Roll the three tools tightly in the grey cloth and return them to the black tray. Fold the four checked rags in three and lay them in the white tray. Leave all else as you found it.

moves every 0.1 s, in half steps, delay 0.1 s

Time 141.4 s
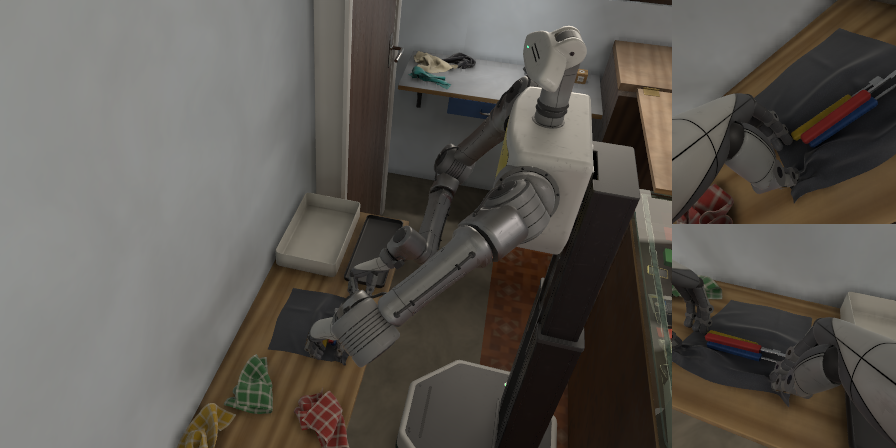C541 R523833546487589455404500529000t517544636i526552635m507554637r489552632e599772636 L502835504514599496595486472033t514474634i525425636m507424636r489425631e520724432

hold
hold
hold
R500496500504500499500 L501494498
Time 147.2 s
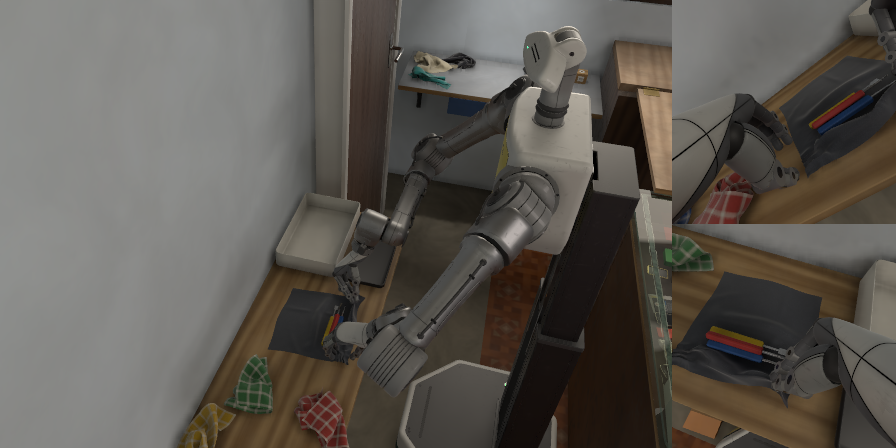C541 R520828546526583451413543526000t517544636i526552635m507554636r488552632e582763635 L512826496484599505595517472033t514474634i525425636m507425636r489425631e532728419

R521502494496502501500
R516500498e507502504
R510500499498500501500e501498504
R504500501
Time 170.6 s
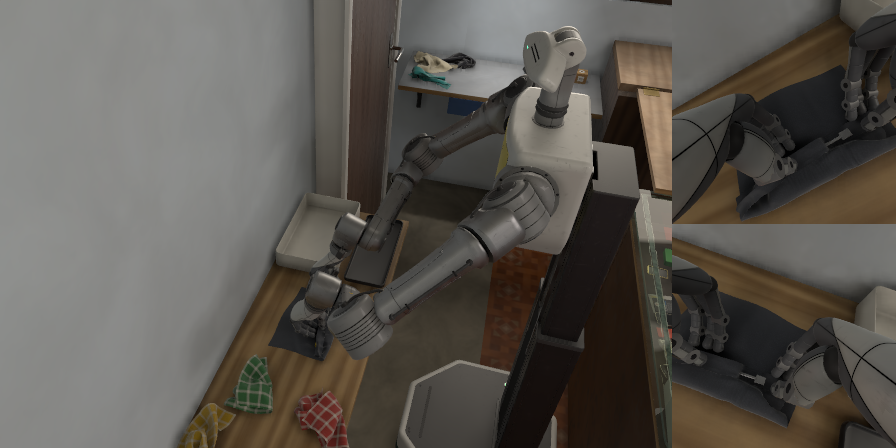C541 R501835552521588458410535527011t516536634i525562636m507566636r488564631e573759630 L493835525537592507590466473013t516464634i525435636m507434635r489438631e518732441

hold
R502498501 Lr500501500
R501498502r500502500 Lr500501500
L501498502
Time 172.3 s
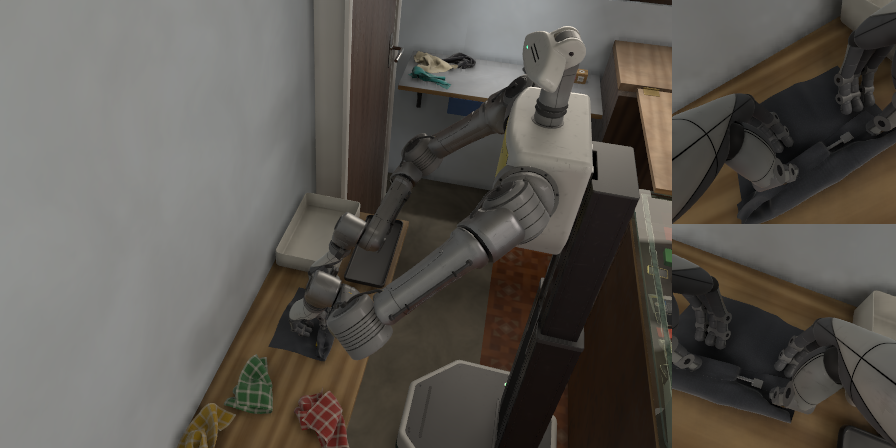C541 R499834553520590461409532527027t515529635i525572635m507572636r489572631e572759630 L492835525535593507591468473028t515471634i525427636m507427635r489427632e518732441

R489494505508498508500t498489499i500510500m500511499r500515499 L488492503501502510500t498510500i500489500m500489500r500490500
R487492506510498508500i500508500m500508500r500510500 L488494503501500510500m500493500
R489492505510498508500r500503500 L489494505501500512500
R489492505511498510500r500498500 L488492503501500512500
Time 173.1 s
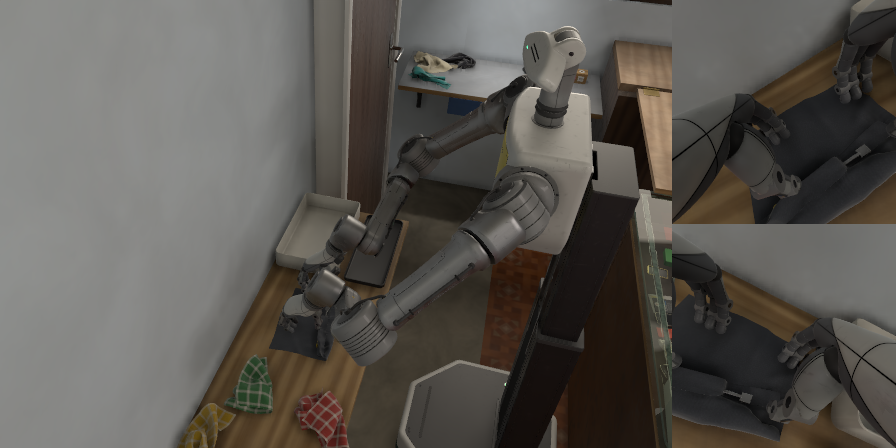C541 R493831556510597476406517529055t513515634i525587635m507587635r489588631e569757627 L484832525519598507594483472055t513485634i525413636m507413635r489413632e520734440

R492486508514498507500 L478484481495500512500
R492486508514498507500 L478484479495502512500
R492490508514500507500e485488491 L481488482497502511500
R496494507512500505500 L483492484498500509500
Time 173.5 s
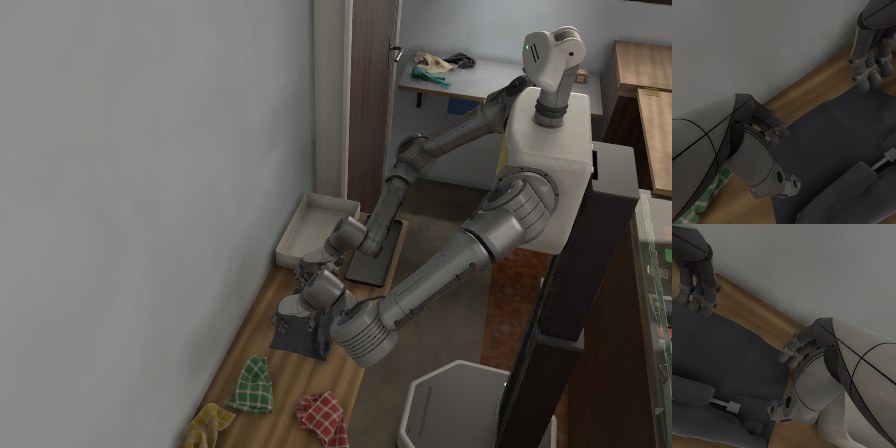C541 R490829558505599487405509528056t513515634i525587635m507587635r489588631e567756625 L479829521510599503595491472055t513485634i525413636m507413635r489413632e521733438

R498496507509500504500 L484496486498500507500
R498500507507500504500 L487500489498500507500
R500502506507500502500 L487504491498500507500
R500504506507498502500 L487504491497500505500
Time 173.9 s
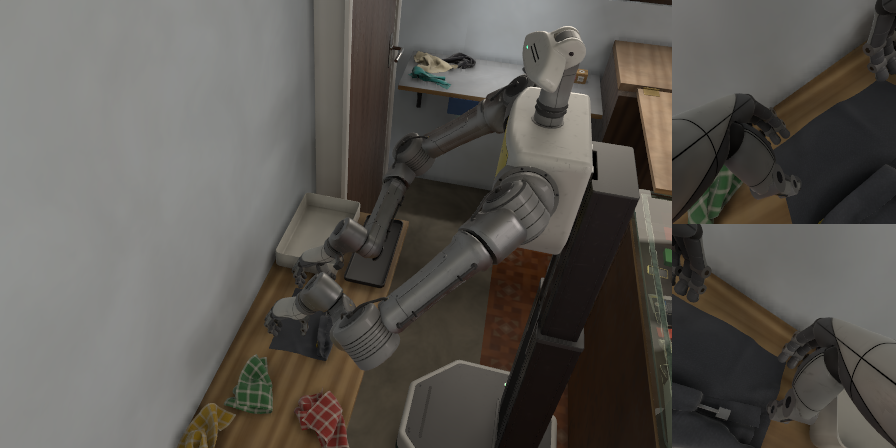C541 R489828559502600495404503529056t513515634i525587635m507587635r489588631e565755624 L474828517504600501596496471055t513485634i525413636m507413635r489413632e522733436

R499504504507498502500 L487504491499500504500
R501504504505500503500 L490504492499500504500
R501504504 L495502495
L498500499
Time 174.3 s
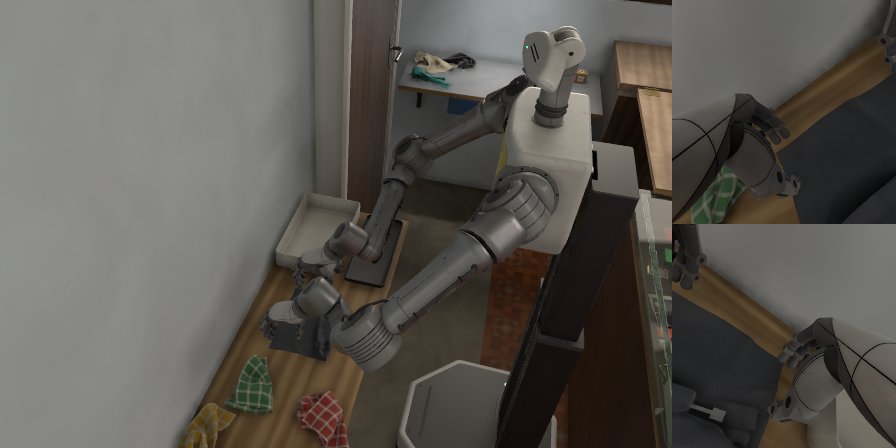C541 R488830560500600500404500529056t513515634i525587635m507587635r489588631e565755623 L471830515501600500596499471055t513485634i525413636m507413635r489413632e522734436

R502500501502500499500
L502498499
L502498499
hold
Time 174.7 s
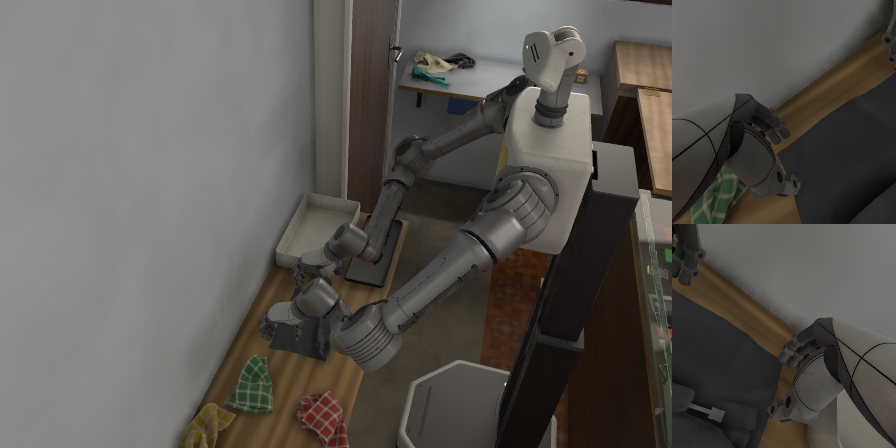C541 R488830561500600501404500529056t513515634i525587635m507587635r489588631e565755622 L470830515501600500596499471055t513485634i525413636m507413635r489413632e522734436

R500498500 L504498501501500502500
R497500497499500502500 L506500498
R492502494 L507502496501500502500
R490504492 L507504494
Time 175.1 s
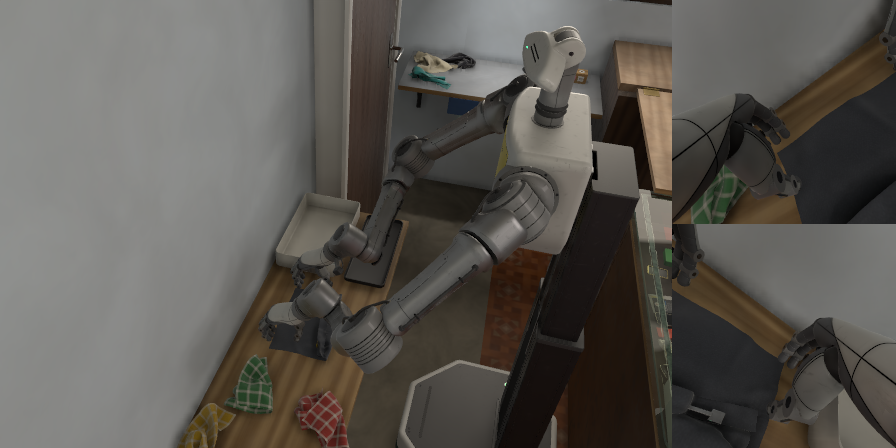C541 R487830560500600500404500529056t513515634i525587635m507587635r489588631e564755621 L471830514500600500596500471055t513485634i525413636m507413635r489413632e523734436

R490504492501500502500 L507506494499498504500
R492506494499500504500 L507506496
R495506495 L508508498501500502500
R500510500 L504510499
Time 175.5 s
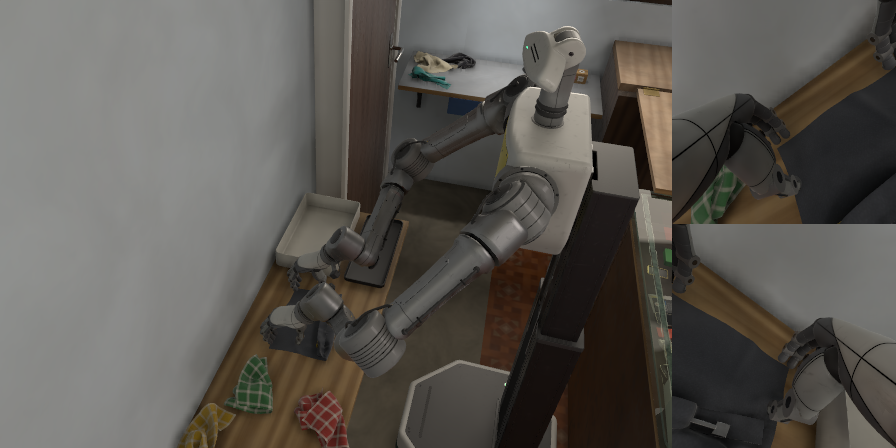C541 R485832558498600500404498529056t513515634i525587635m507587635r489588631e564756618 L472832513498600500596502472055t513485634i525413636m507413635r489413632e525736435

R502512501 L502512501e496504509
R502514501 L502512501
R502514501 L502512499
R502510501 L502510501
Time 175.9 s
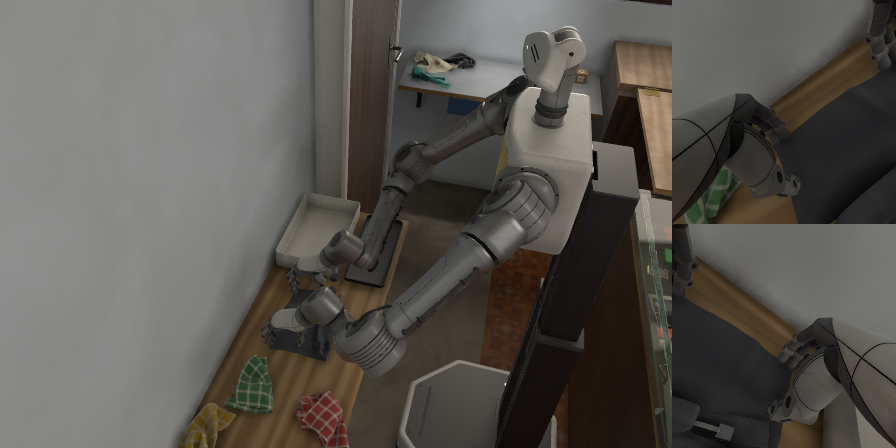C541 R484835558498600500404498529056t513515634i525587635m507587635r489588631e564757617 L472835513498600501596502472055t513485634i525413636m507413635r489413632e525737435

R502506501 L502506501
L502502501
hold
Lt500501500
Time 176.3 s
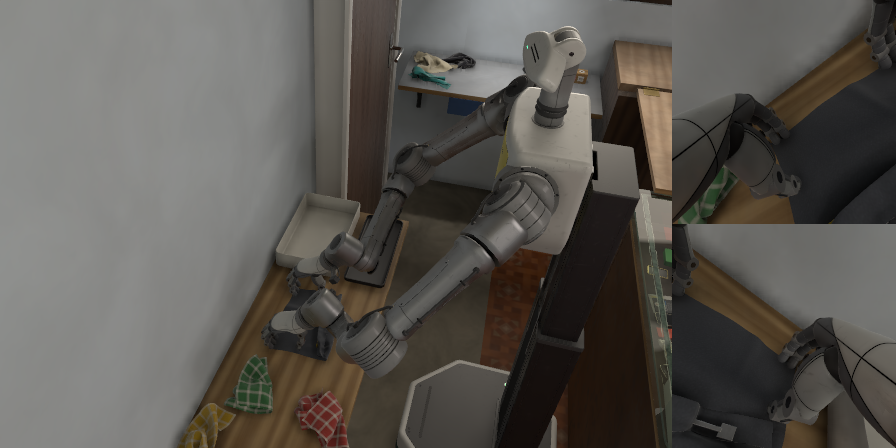C541 R484837558498600500404498529055t513515634i525587635m507587635r489588631e565758616 L472837513498600501596502472055t513484634i525413636m507413635r489413632e525739436

hold
Rt500502500i500497500m500498500r500498500 Lt501496500i500502500m500502500r500503500
R504500501t501505500i500495500m500495500r500495500 L504500501t501495500i500505500m500505500r500505500
R506500500i500495500 L506500500i500505500r500505500
R506500500i500495500m500495500r500495500 L506500500t501495500i500505500m500505500r500505500
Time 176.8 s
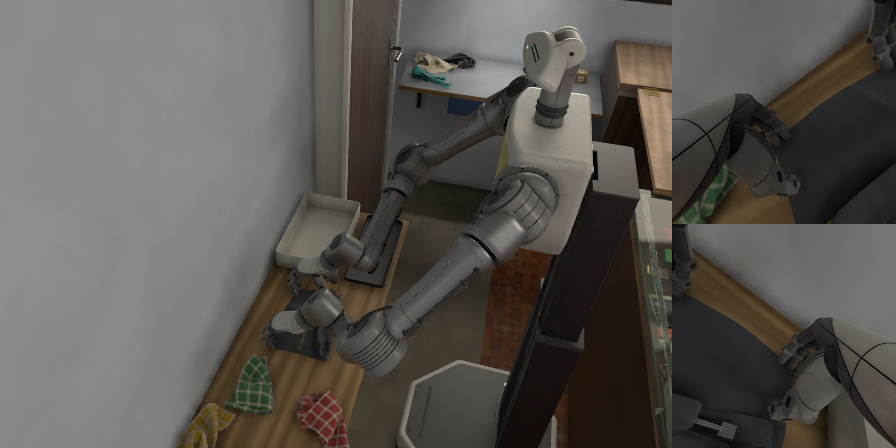C541 R485837558498600500404498529050t513517634i525583635m507583635r489584631e565758616 L472837513498600500596502472050t513482634i525417636m507417635r489417632e525739436

R506500500t501504500i500495500m500495500r500495500 L506500500t501496500i500506500m500505500r500506500
R506500500i500495500m500495500r500495500 L508500500t501496500i500506500m500505500r500506500
R508500500t500503500i500495500m500495500r500495500 L508500500t501496500i500506500m500505500r500506500
R508500500t500503500i500495500m500495500r500495500e496496499 L508500500t501496500i500506500m500505500r500506500
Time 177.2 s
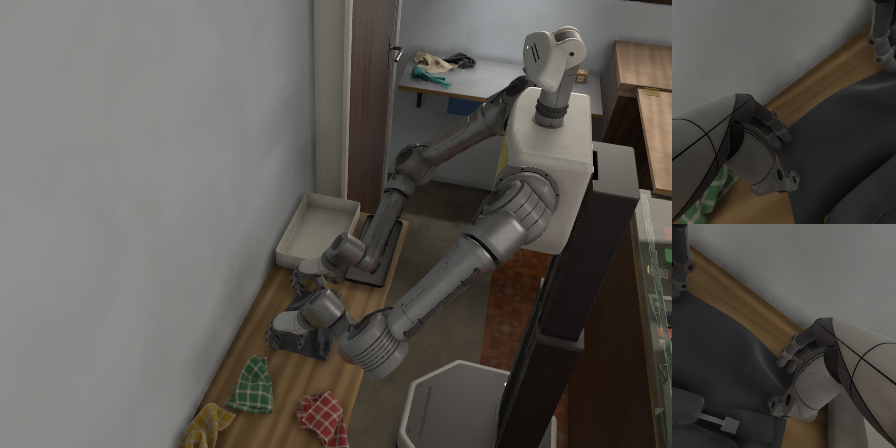C541 R486837558498600500404498529040t514521634i525577635m507577635r489578631e565758616 L473837512498600500596502472039t514478634i525424636m507423635r489424632e526739435

R508500500t500503501i500495500m500495500r500495500 L508500500t501496500i500506500m500505500r500506500
R508500500t500503501i500495500m500495500r500495500 L508500500t501496500i500506500m500505500r500506500
R508500500t500503500i500495500m500495500r500495500 L508500500t501496500i500506500m500505500r500506500
R508500500t501504500i500495500m500495500r500495500 L508500498t501496500i500506500m500505500r500506500
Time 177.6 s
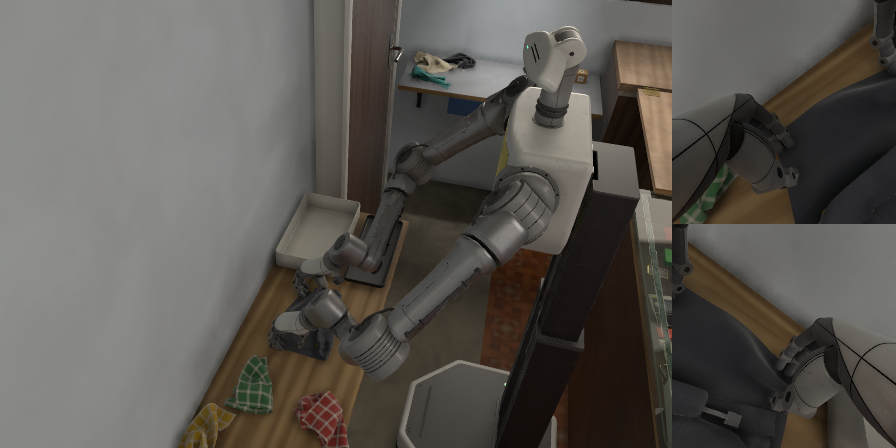C541 R487837557498600500404498529028t515526634i525571635m507571635r489572631e565758617 L474837512498600500596502472027t515473634i525431636m507429635r489432632e526739435

R508500500t501504500i500495500m500495500r500495500 L508500498t501496500i500506499m500505500r500506500
R506500498i500495500m500495500r500495500 L508500500t501496500i500506499m500505500r500506500
R506500498t501503500i500495500m500495500r500495500 L508500500t501496500i500505500m500505500r500506499
R506500500t501504500i500495500m500495500r500495500 L506500498t501496500i500504500m500505500r500506499
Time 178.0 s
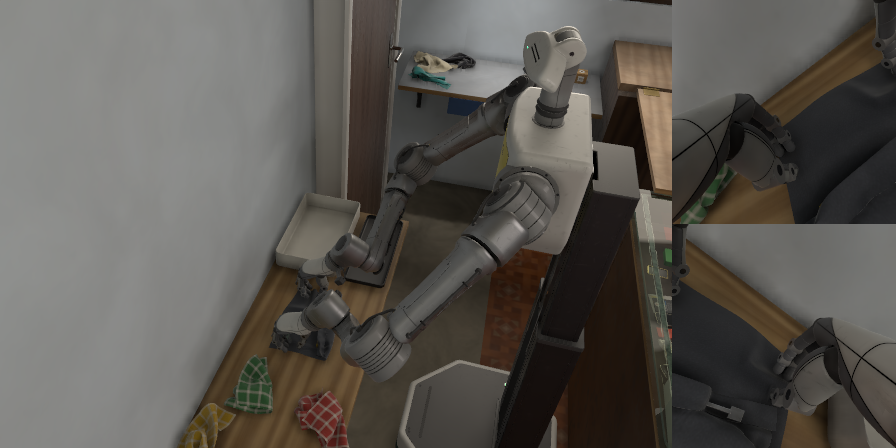C541 R488837557498600500404498529017t515531634i525564635m507564635r489565631e566758617 L476837512498600500596502472015t515468634i525439635m507436635r489439632e527739434

R506500500i500495500m500495500r500495500 L506500498t501497500i500504500m500505500r500506500
Rt501503501i500495500m500495500r500495500 Lt501496500i500505500m500505500
R504500501t501504501i500494500m500495500r500495500 L504500501t501496500i500505500m500505500r500505500
Rt501505500i500494500m500495500r500495500 L504500501t501496500i500505499m500505500
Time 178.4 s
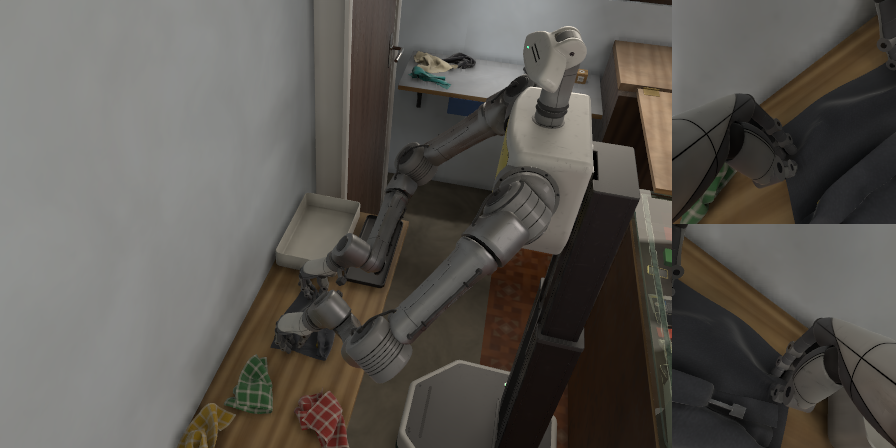C541 R489837557498600500404498529007t516535634i525558636m507558635r489559631e566759617 L476837511498600501596502472005t516464634i525444636m507442635r489446632e527739434

Rt501506500i500494499m500494500r500495500 Lt501496500i500504499m500505500
Rt501507500m500495500r500495500 Lt501496501m500505500
Rt501507500 Lt501496501
Rt501508499 Lt501494500
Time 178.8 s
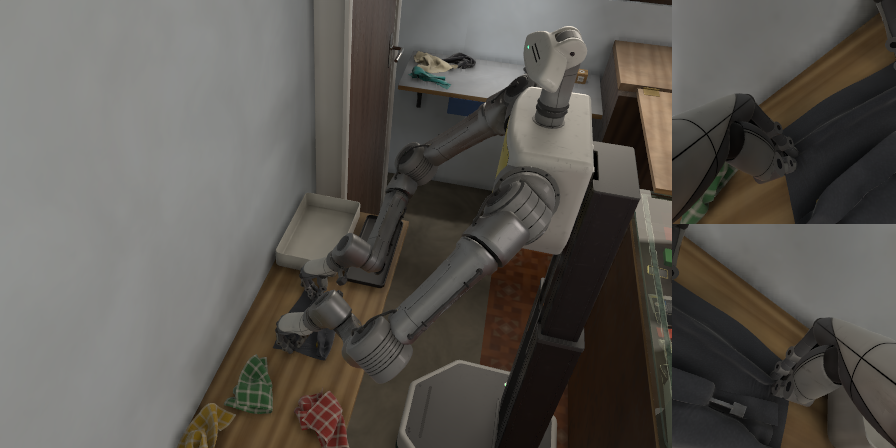C541 R489836557498600500404498529000t516538635i526552635m507552636r489552632e566759617 L477837511498600501596502472000t517461635i525448635m507448636r489449631e528739434

Rt502510499 Lt501492500
Rt501510497i498496498m499497498 Lt501492500
Rt502516495i497492497m499495497 Lt502491499
Rt503522491i496488495m499493496 Lt502489497i498504499m500502499
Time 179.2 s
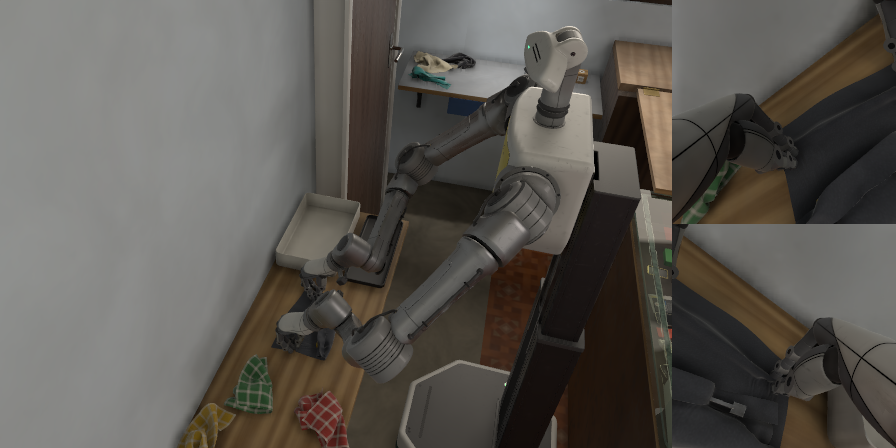C541 R489836557498600500404498529000t517541636i525554636m506553636r489551631e566759617 L477836511498600501596502472000t517458637i526447635m507449636r489449631e527739433

Rt503523492 Lt502482493i497508497m499504497
Rt503523492 Lt503478491i496512495m499506497
Rt503523492 Lt503478491
Rt503522492 L502498499t501484494i499507497m500500499r499496501
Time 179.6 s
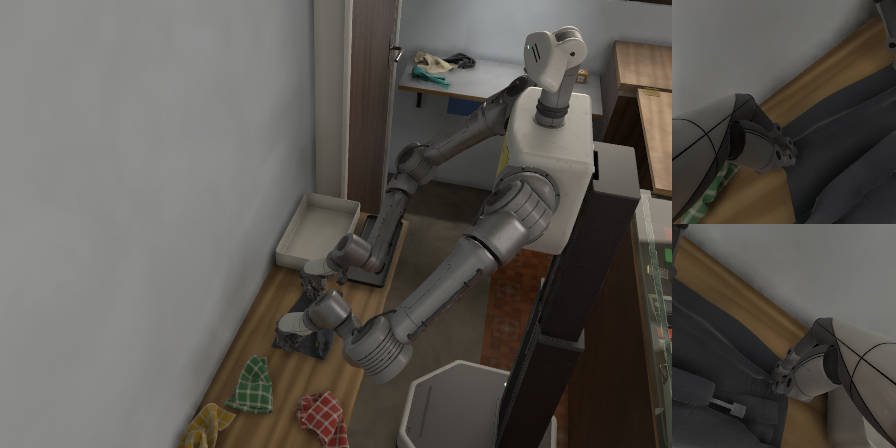C541 R489836557498600500404498529000t517541636i525554636m506552636r489551631e566759617 L477837511498600501596502472000t518455635i525447635m506451635r489449631e527739434

Rt503522492 L502490499t499503499i502489502m501487502r499484502
Rt503522492 L501486502t496522500i500476500m501472501r500473501
Rt503522492 L501484502t495528500i499474500m500466503r500472500
Rt503522492 L501488502t496523500i499481499m500480500r501485498
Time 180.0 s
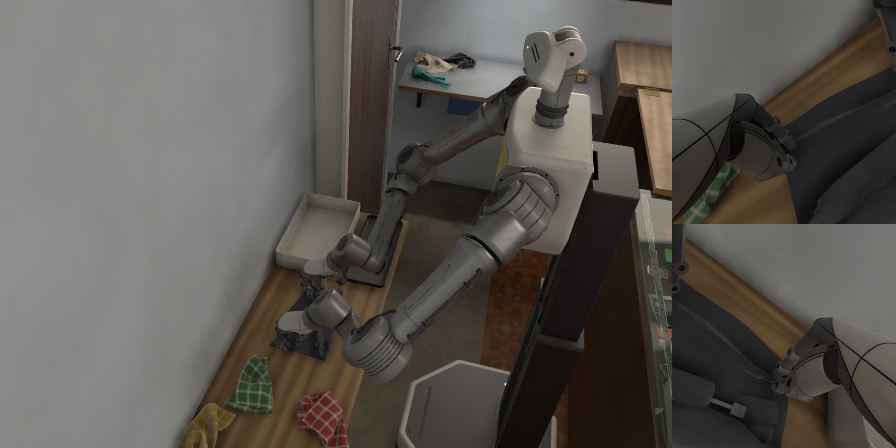C541 R489836557498600500404498529000t517541636i525554636m506552636r489551631e566759617 L477835511498600501596502472019t516466635i526430637m507431636r488428633e527739433

Rt503522492 L499492502m500492499r500493499
Rt503522492 L499496502499500498500
Rt503522492 L499496502r500498500
Rt503522492 L497496503499500498500
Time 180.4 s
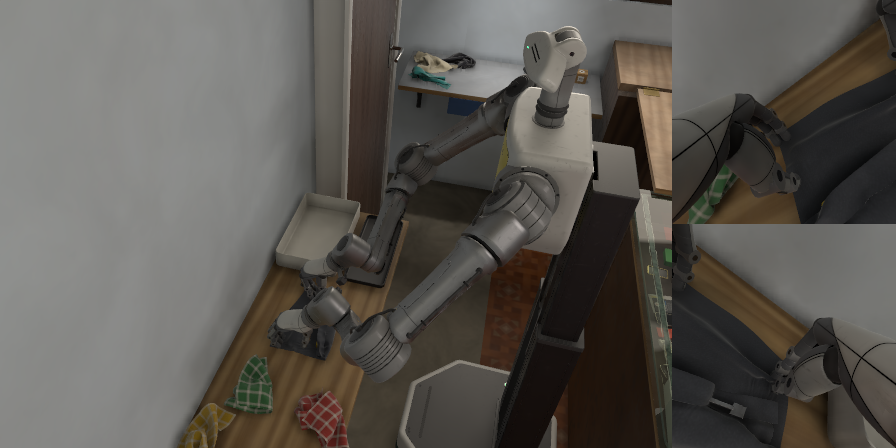C541 R489836557498600500404498529000t517541636i525554636m506552636r489551631e566759617 L476834512498600500596502472049t513482634i525417636m507417636r489417632e527737433

Rt503522492 L497496503
Rt503522492 L497496505499500498500
R502502501t503522492 L495498505499500496500
Rt503522492 L495498503
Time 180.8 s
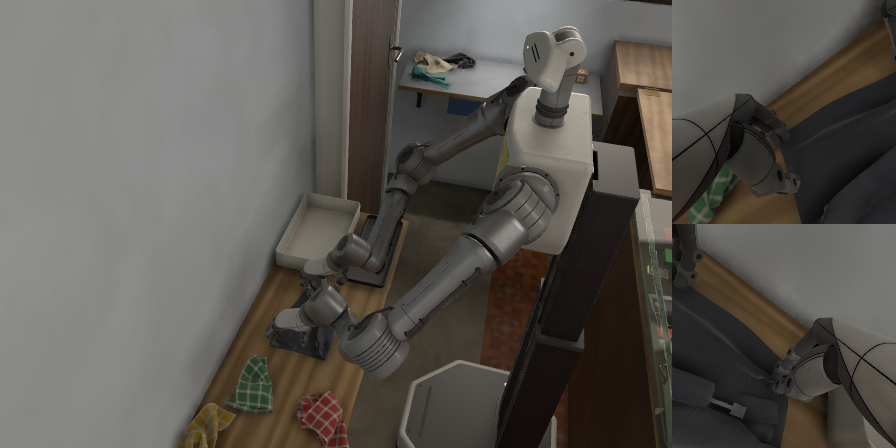C541 R489836557498600500404498529000t517541636i525554636m506552636r489551631e566759617 L475833512500600500596500472049t513482634i525417636m507417635r489416632e526737433

Rt503522492 L495496503498500499500
Rt503522492 L497496503497500497500
Rt503522492 L497496505
Rt503522492 L495498503499500498500
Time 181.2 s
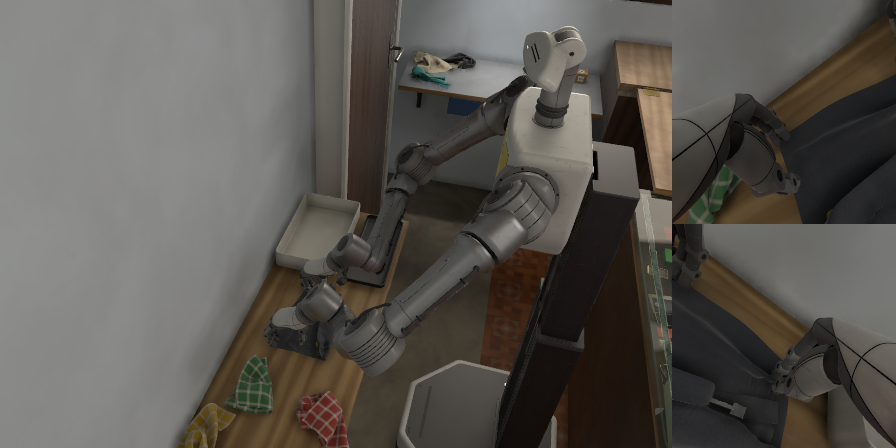C541 R489836557498600500404498529000t517541636i525554636m506552636r489551631e566759617 L474833513503600499596497472049t513482634i525417636m507417635r489416632e524735435

Rt503522492 L497498503499500498500e490492509
Rt503522492 L499498502499500498500
Rt503522492 L499498502499500498500
Rt503522492
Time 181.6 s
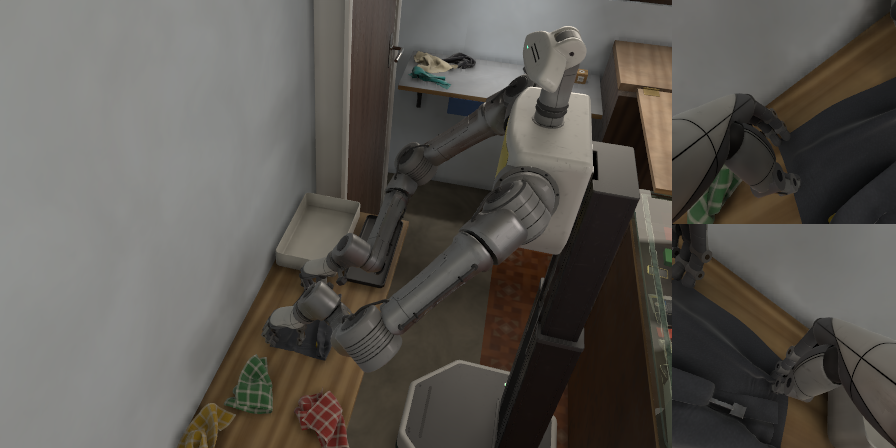C541 R489836557498600500404498529000t517541636i525554636m506552636r489551631e566759617 L473833513504600499596496472049t513482634i525417636m507417635r489416632e522734436

Rt503522492
Rt503522492
Rt503522492
Rt503522492 Lt500498500i500502500m500501500r500501500
Rt503522492 L501498502t501495500i500505500m500504500r500504500
Rt503522492 L497498503t500495499i500503499m500501499r500505500
Rt503522492 L493498504t501490498i499506499m500503499
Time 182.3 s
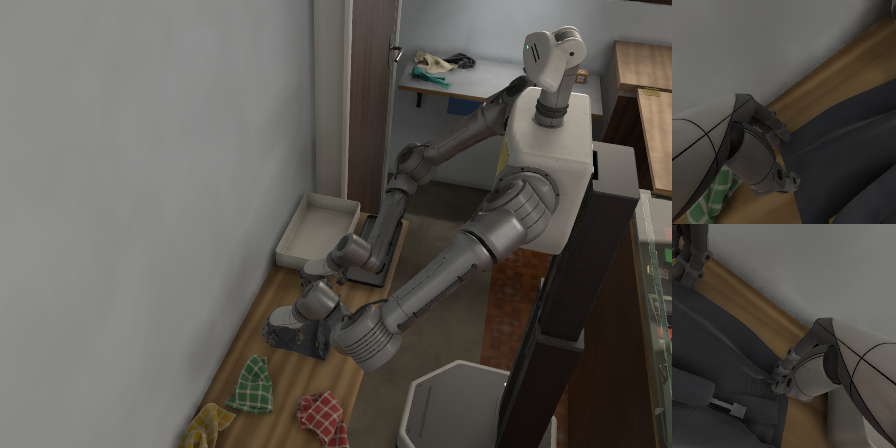C541 R489836557498600500404498529000t517541636i525554636m506552636r489551631e566759617 L472833513504600499596495472042t514478634i525421636m507419635r489419632e522734437

Rt503522492 L491498504t500500499i500501500m499500500
Rt503522492 L491500506t500496499i500503499m500502500
Rt503522492 L493500506t499503501i500498500
Rt503522492 L497502503
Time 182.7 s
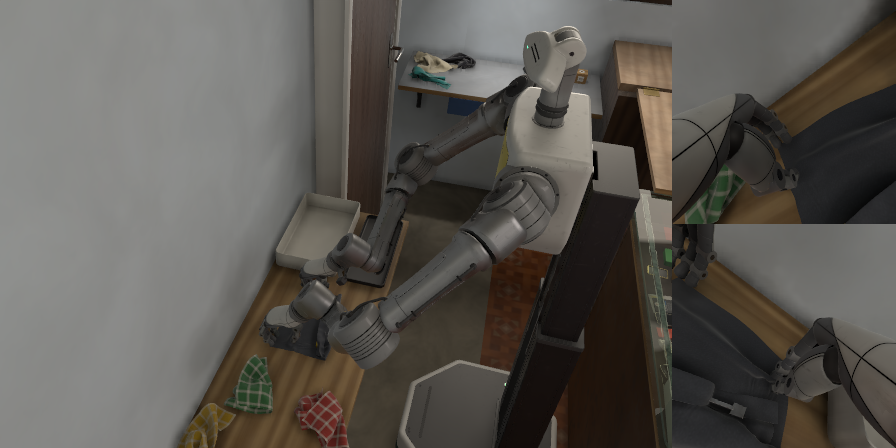C541 R489836557498600500404498529000t517541636i525554636m506552636r489551631e566759617 L470834514504600499596495472036t515474633i525424635m506420635r489421632e521734438

Rt503522492 L501504502
Rt503522492 L502508501
Rt503522492 L502512501
Rt503522492 L502512501
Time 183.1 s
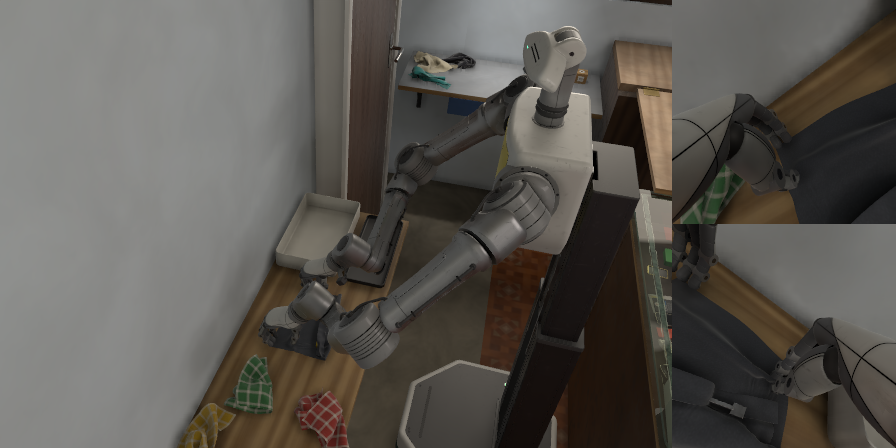C541 R489836557498600500404498529000t517541636i525554636m506552636r489551631e566759617 L470835514504600499596495472040t514477634i525421635m507421635r489421632e521735439

Rt503522492 L502508501
Rt503522492 L502504499
Rt503522492 L504502499499500498500m500500501
Rt503522492
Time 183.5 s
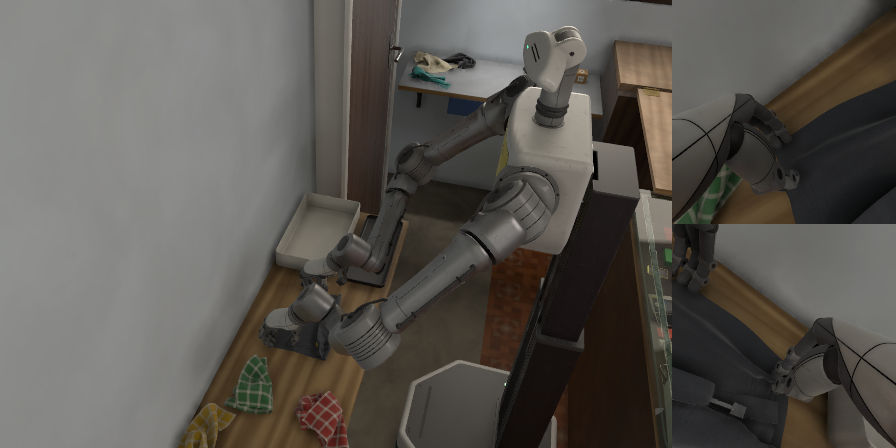C541 R489836557498600500404498529000t517541636i525554636m506552636r489551631e566759617 L470837514504600499596496472039t514477634i525422635m507421635r489421632e522737440

Rt503522492
Rt503522492
Rt503522492 Lt500497500i500501500m500503500r500503500
Rt503522492 L506504498t501495500i500504500m500505500r500506500
Rt503522492 L508504498499500498500t501495500m500505500
Rt503522492 L510504497499500496500t501496500i500504500m500505500r500506500
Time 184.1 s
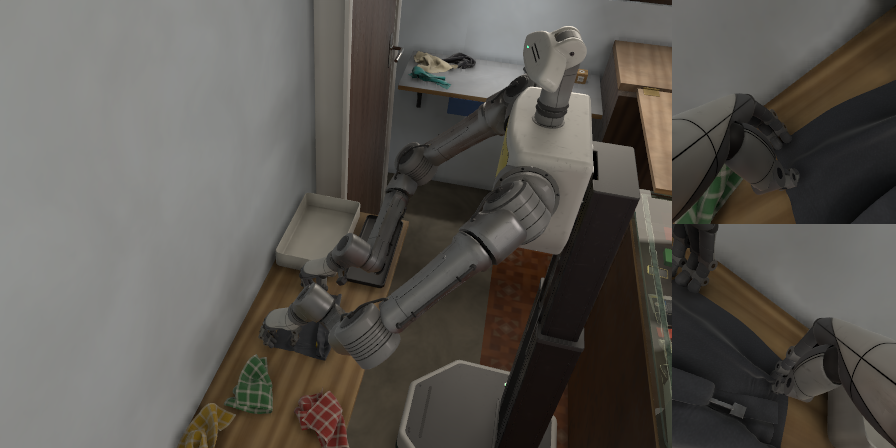C541 R489836557498600500404498529000t517541636i525554636m506552636r489551631e566759617 L470837514505600499596495472035t514475634i525423635m507424635r489424632e522737440

Rt503522492 L510504497t501496500i500503500m500505500r500506500
Rt503522492 L510504497497500497500t501496500i500503500m500504500r500506500
Rt503522492 L510504497t501496500i500503500m500504500r500506500
Rt503522492 L510504499499500496500t501496500i500503501m500504500r500506500
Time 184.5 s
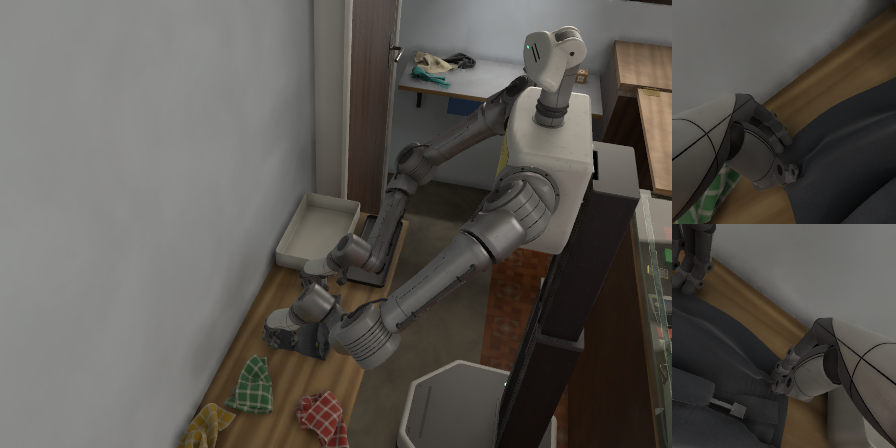C541 R489836557498600500404498529000t517541636i525554636m506552636r489551631e566759617 L471837514506600498596494472024t515469634i524427635m507430635r489431632e522736439

Rt503522492 L510504497499500496500t501496500m500504500r500506500
Rt503522492 L510504497499500496500t501496500i501503500m500504500r500506500
Rt503522492 L510504497497500497500t501496500i501504500m500505500r500506500
Rt503522492 L510504497497500497500t501496500i500504500m500505500r500506500
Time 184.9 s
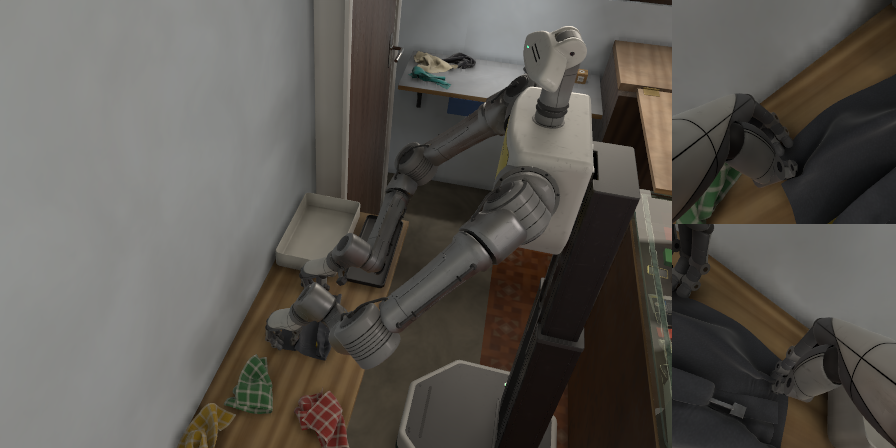C541 R489836557498600500404498529000t517541636i525554636m506552636r489551631e566759617 L472837514508600498596492472015t516464634i525431635m507435635r489439632e522736439

Rt503522492 Lt501496500i500503500m500505500r500506500
Rt503522492 L506504498t501496500i500503500m500505500r500506499
Rt503522492 Lt501496500i500503501m500505500
Rt503522492 L506504500499500498500t501496500m500505500
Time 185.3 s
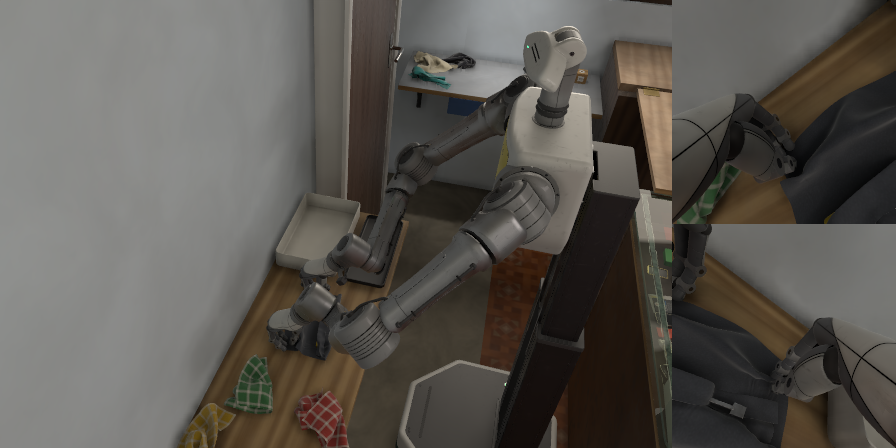C541 R489836557498600500404498529000t517541636i525554636m506552636r489551631e566759617 L473837513509600497596491472004t517459634i525437635m507441635r489447632e522735439

Rt503522492 Lt501496500i500503500m500505500
Rt503522492 L504504499t501496500i500504500m500505500
Rt503522492 Lt501496501
Rt503522492 Lt501495500i500503501
